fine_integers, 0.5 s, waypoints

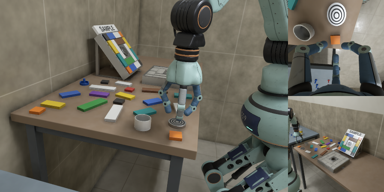R 419 286 79, -1 -1 -100, -76 65 0, 39, tips 0 -34 145, 21 12 144, -21 12 144. Base. Camera 556 819 328, -6 -93 -36, -100 4 6
41861,28563,7938,12998,-28442,52,3918,0,-3360,14542,2138,1210,14402,-2142,1212,14403,0,0,0

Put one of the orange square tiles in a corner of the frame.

41952,28792,5176,13400,-28333,-26,5398,0,-3540,14628,3014,1767,14658,-3017,1769,14659,-1,-3,0
